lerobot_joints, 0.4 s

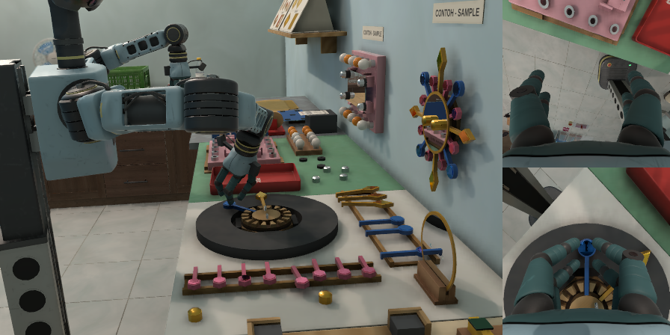R joints 100 51 -112 113 -66 62 -156, 388 -106 64, -20 37 -91, 88 48 0, 16, tips 19 -16 131, 19 16 131, -19 17 131, -19 -18 131. L joints 152 84 -132 112 103 -106 118, 382 395 227, 0 0 -100, 0 -100 0, 112, tips 19 66 131, 19 -66 131, -19 -66 131, -19 66 131. Torso joints 710. Base. Camera 53 -1240 488, 31 90 -29, 94 -34 -4
{"right_j1.pos": 100.2, "right_j2.pos": 50.5, "right_j3.pos": -112.2, "right_j4.pos": 113.1, "right_j5.pos": -66.2, "right_j6.pos": 62.3, "right_j7.pos": -156.1, "right_grip.pos": 14, "right_thumb_x.pos": 18.6, "right_thumb_y.pos": -16.0, "right_thumb_z.pos": 131.3, "right_index_x.pos": 18.6, "right_index_y.pos": 16.0, "right_index_z.pos": 131.2, "right_middle_x.pos": -18.6, "right_middle_y.pos": 17.0, "right_middle_z.pos": 131.2, "right_ring_x.pos": -18.6, "right_ring_y.pos": -17.7, "right_ring_z.pos": 131.4, "left_j1.pos": 152.0, "left_j2.pos": 83.8, "left_j3.pos": -131.9, "left_j4.pos": 112.3, "left_j5.pos": 103.1, "left_j6.pos": -106.1, "left_j7.pos": 118.0, "left_grip.pos": 100, "left_thumb_x.pos": 18.6, "left_thumb_y.pos": 66.1, "left_thumb_z.pos": 131.0, "left_index_x.pos": 18.6, "left_index_y.pos": -66.1, "left_index_z.pos": 131.0, "left_middle_x.pos": -18.6, "left_middle_y.pos": -66.1, "left_middle_z.pos": 131.0, "left_ring_x.pos": -18.6, "left_ring_y.pos": 66.1, "left_ring_z.pos": 131.0, "t1.pos": 709.7, "forward.pos": 0.0, "left.pos": 0.0, "turn_left.pos": 0.0}

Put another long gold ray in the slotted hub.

{"right_j1.pos": 103.8, "right_j2.pos": 47.4, "right_j3.pos": -112.8, "right_j4.pos": 107.6, "right_j5.pos": -66.6, "right_j6.pos": 60.6, "right_j7.pos": -142.7, "right_grip.pos": 15, "right_thumb_x.pos": 18.6, "right_thumb_y.pos": -15.5, "right_thumb_z.pos": 131.2, "right_index_x.pos": 18.6, "right_index_y.pos": 16.8, "right_index_z.pos": 131.1, "right_middle_x.pos": -18.6, "right_middle_y.pos": 17.1, "right_middle_z.pos": 131.2, "right_ring_x.pos": -18.6, "right_ring_y.pos": -16.8, "right_ring_z.pos": 130.7, "left_j1.pos": 152.0, "left_j2.pos": 83.6, "left_j3.pos": -131.9, "left_j4.pos": 112.1, "left_j5.pos": 103.2, "left_j6.pos": -106.1, "left_j7.pos": 117.9, "left_grip.pos": 100, "left_thumb_x.pos": 18.6, "left_thumb_y.pos": 66.1, "left_thumb_z.pos": 131.0, "left_index_x.pos": 18.6, "left_index_y.pos": -66.1, "left_index_z.pos": 131.0, "left_middle_x.pos": -18.6, "left_middle_y.pos": -66.1, "left_middle_z.pos": 131.0, "left_ring_x.pos": -18.6, "left_ring_y.pos": 66.1, "left_ring_z.pos": 131.0, "t1.pos": 708.7, "forward.pos": 0.0, "left.pos": 0.0, "turn_left.pos": 0.0}
